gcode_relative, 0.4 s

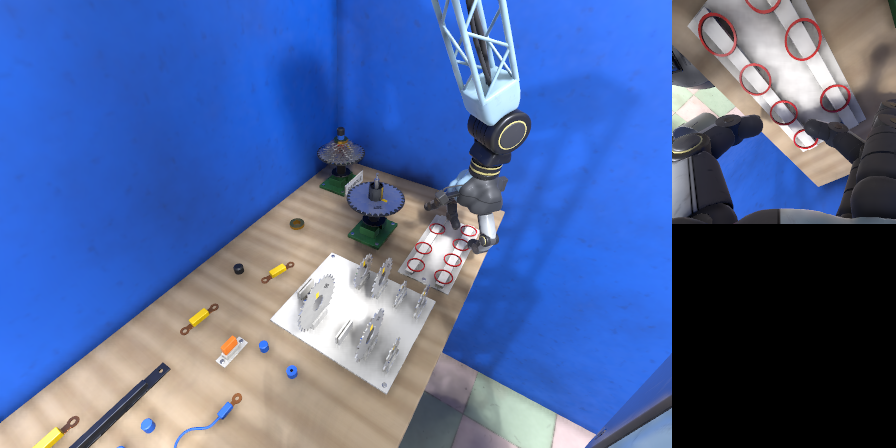R 530 -280 38, -1 0 -100, 96 -26 -1, 49, tips 0 -37 160, 30 119 162, 0 35 161, -30 122 159. Camera 184 282 597, 64 -39 -66, -53 -85 -1

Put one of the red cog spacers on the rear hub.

G91 G1 X1.2 Y-0.1 Z-24.0 A0.0 B0.0 C0.0 S49.8
